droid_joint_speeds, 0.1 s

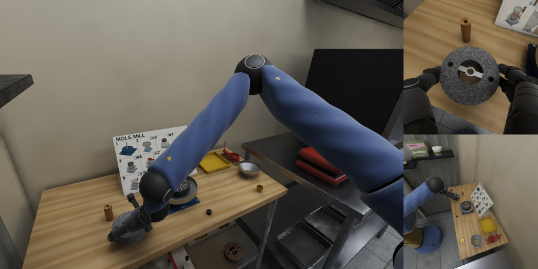R joints 118 -4 -121 115 -55 -27 -82, 711 228 65, 61 20 -76, 31 -95 0, 117, tips 0 -72 177, 15 68 179, -15 68 178. Torso joints 623. Base. Camera 146 287 666, 78 -49 -39, -51 -86 5

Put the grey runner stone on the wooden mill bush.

[0.16, 0.40, 0.03, 0.14, 0.07, 0.14, -0.29, 0.33, 0.000, 0.000, 0.000, 0.000, 0.000, 0.000, 0.000, 0.000, 0.000, -0.001, 0.000, 0.000, 0.00]
